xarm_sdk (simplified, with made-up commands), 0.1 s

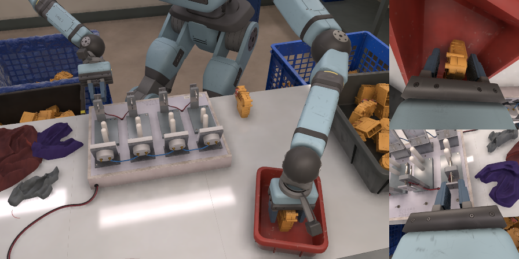R 634 73 114, 61 62 -50, 71 -70 0, 19. L 657 694 39, 1 -1 -100, 56 -83 1, 56. Camera 1174 775 753, -61 -40 -68, -55 84 0
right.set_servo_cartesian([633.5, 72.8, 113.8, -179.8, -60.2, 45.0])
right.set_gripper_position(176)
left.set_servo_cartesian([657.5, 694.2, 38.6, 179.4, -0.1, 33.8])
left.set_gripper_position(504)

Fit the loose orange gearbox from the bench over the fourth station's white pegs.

right.set_servo_cartesian([633.4, 71.6, 113.8, -179.8, -60.2, 44.8])
right.set_gripper_position(123)
left.set_servo_cartesian([657.5, 694.1, 68.6, 179.5, -0.2, 33.8])
